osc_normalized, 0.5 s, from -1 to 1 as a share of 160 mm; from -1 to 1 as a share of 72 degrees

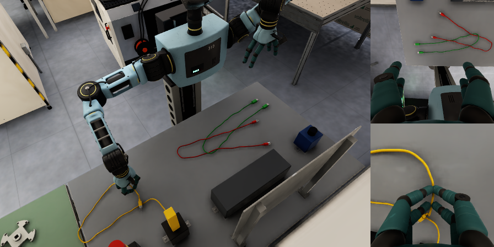R 357 -551 38, 0 -1 -100, -38 93 -1, 0, tips 19 -4 130, 19 6 130, -19 6 130, -19 -11 130. L 319 141 366, 0 0 -100, 0 -100 0, 112, tips 19 66 131, 19 -66 131, -19 -66 131, -19 66 131. Base. Camera 846 -512 966, -54 28 -79, 53 84 -6

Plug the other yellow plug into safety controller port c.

[-0.066, 0.019, -0.086, 0.000, 0.000, 0.000, 1.00, 0.000, 0.000, 0.000, 0.000, 0.000, 0.000, 0.000, 0.000, 0.000, 0.000, 0.000, 0.000, 0.000, 0.000, 0.000, 0.000, 0.000, 0.000, -1.00, 0.000, 0.000, 0.000, 0.000, 0.000, 0.000, 0.000, 0.000, 0.000, 0.000, 0.000, 0.000, 0.000, 0.000, 0.000]
